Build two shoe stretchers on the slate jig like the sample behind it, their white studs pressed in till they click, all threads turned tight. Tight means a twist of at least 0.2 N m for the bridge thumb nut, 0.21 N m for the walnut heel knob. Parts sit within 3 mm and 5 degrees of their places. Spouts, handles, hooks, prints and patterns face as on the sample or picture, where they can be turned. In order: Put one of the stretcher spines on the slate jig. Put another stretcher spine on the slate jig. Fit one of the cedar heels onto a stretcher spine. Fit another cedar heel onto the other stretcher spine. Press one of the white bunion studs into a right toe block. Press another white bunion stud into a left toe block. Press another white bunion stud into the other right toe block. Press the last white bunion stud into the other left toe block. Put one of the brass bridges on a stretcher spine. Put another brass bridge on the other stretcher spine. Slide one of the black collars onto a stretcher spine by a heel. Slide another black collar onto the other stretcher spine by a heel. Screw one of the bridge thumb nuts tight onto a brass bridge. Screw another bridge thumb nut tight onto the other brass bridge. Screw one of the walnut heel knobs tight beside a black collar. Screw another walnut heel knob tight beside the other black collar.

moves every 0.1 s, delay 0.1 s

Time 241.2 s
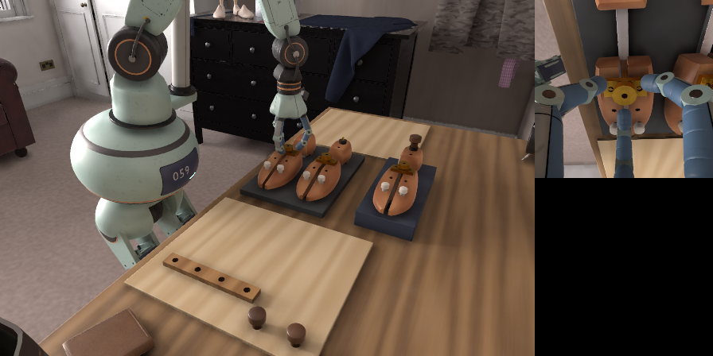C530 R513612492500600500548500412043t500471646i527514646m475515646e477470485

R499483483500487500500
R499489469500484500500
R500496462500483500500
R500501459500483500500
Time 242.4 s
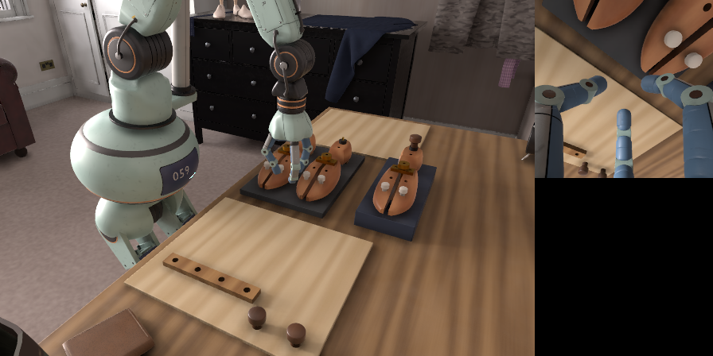C530 R511608445500600501595501467043t500471646i526515646m475515646e471470465

R499503459499483500500
R500504458499483500500
R500503458499483500500
R500503457499482500500
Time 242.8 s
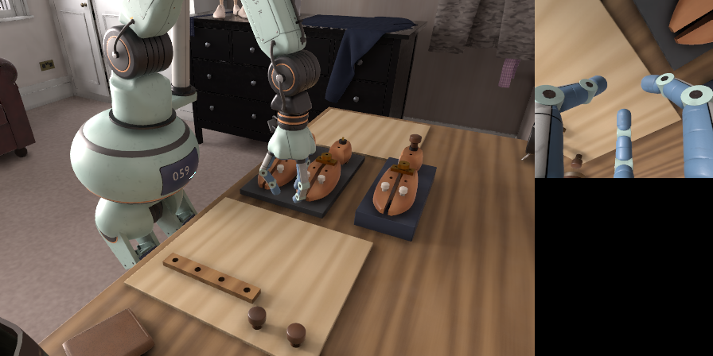C530 R511610426500600501600500493043t500471646i526515646m475515646e472473456

R499503458499483500500
R500503458499483500500
R500503458500483500500
R499504459500483500500
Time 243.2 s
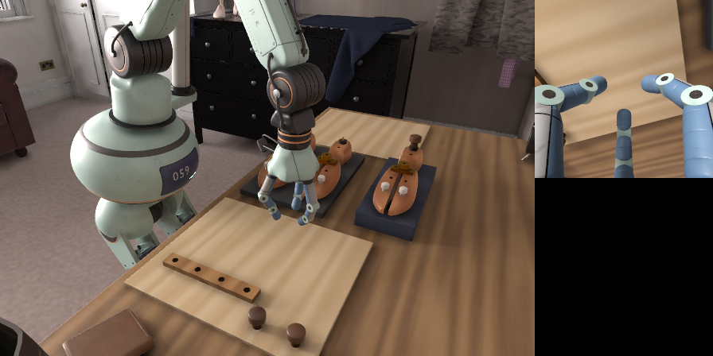C530 R510611407500600500598500519043t500471646i526515646m475515646e472479447

R499504458499483500500
R500503458499483500500
R500503458499483500500
R500503459499483500500
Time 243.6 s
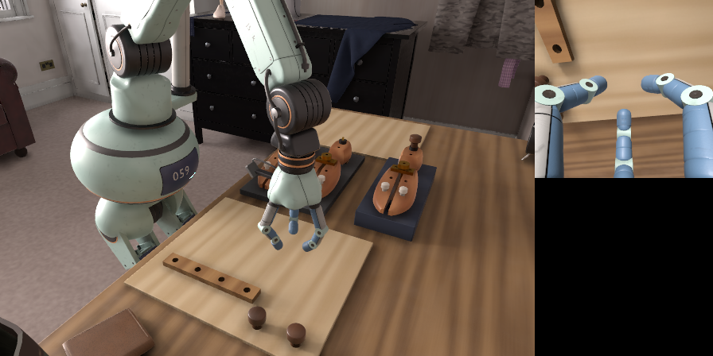C530 R510613388499600500590500544043t500471646i526515646m475515646e473486437

R500503458499483500500
R499503458500483499500
R499503459500483499500
R500503459499483500500
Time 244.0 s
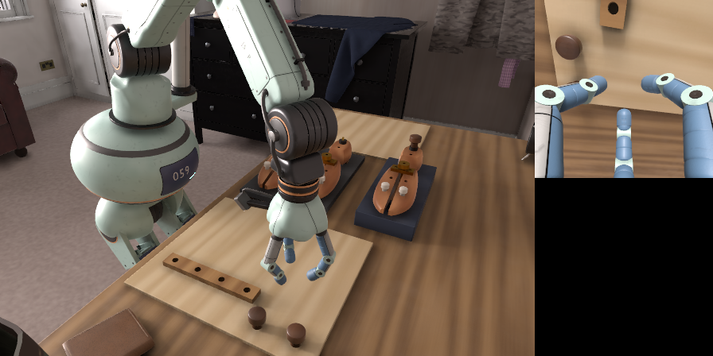C530 R509614370500600501575500566043t500471646i526515646m475515646e472495427

R500503462499483500500
R500503467499484500500
R500503475499487500500
R500503483499492500500
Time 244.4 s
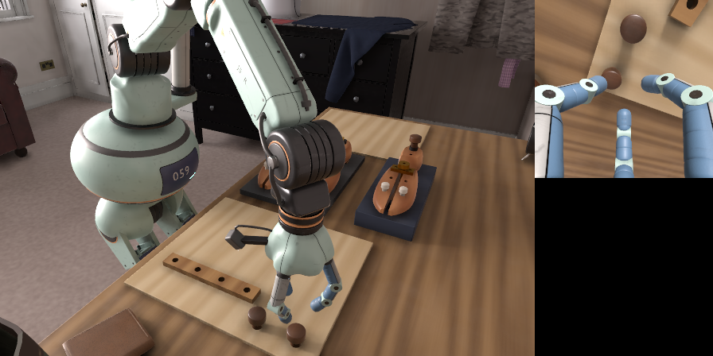C530 R509616354499600500556500583043t500471646i526515646m475515646e471506419

R499502491500496500500
hold
hold
hold
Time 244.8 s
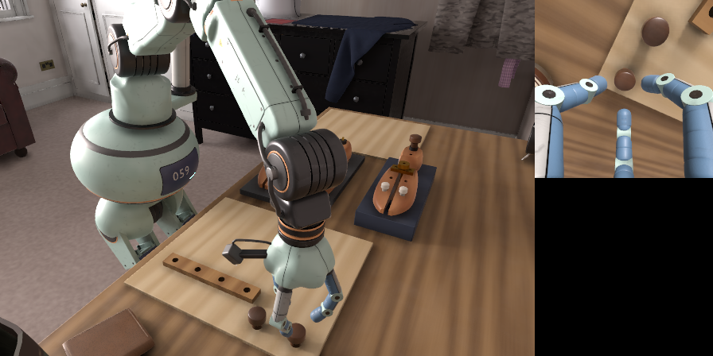C530 R508616350499600500551500586043t500471646i526515646m475515646e471510416

hold
R501506500
R501513500
R500517500
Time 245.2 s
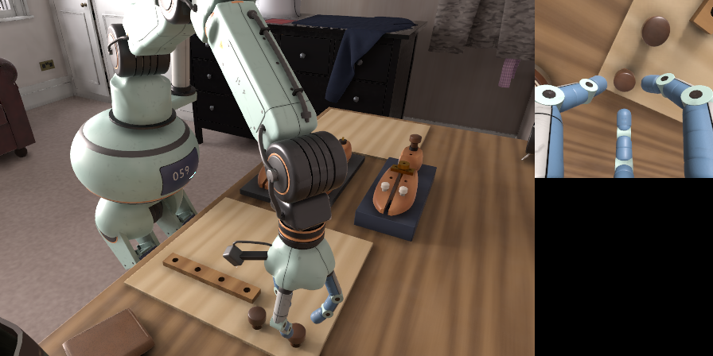C530 R508618351499600500551500586043t500471646i526515646m475515646e471510416

R500518500
R500516500
R500512500
R500506500
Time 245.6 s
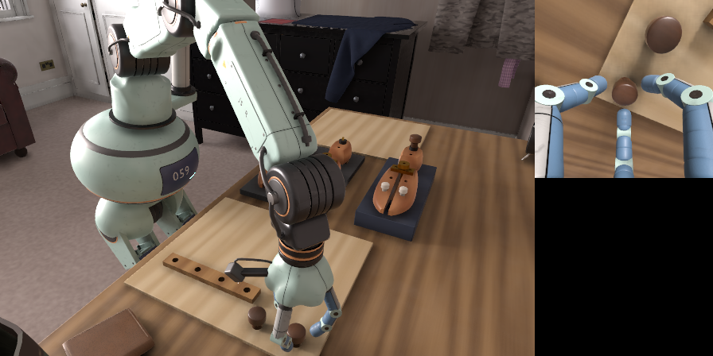C530 R508625351499600500551500586043t500471646i526515646m475515646e472515415

hold
hold
Rt500504500i496498500m504498500
hold
Rt500504500i496498500m504498500
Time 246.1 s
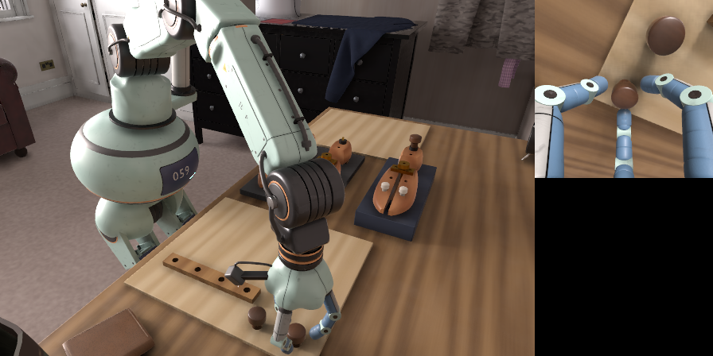C530 R508626351499600500551500586039t500473646i524514646m477514646e472516414

Rt500504500i496498500m504498500
Rt500504500i496498500m504498500
Rt500504500i496498500m504497500
Rt500504500i496498500m504497500
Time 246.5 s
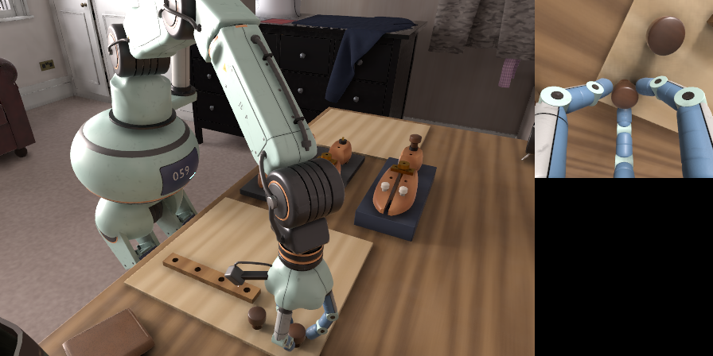C530 R508626351499600500551500586029t500478646i520512646m481511646e472516414

Rt500504500i501500500m499500500
Rt500502499i496498498m504498498
Rt500505497i492495496m508495496
R500499500i491495496m509495496
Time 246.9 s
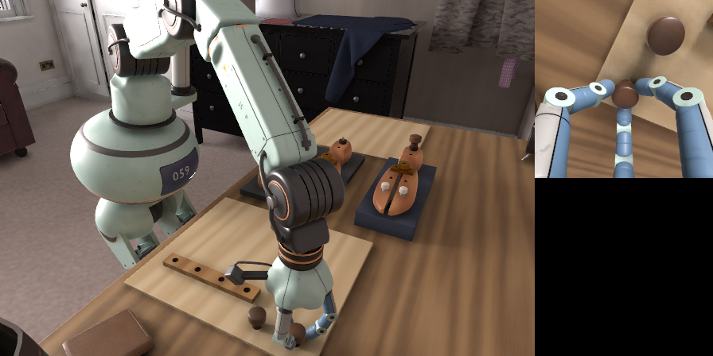C530 R508626351499600500551500586026t500480646i519511646m482511646e472516414

R500490502500496500500
R501481506500491500500
R505480520500487500500
R509483534500484500500
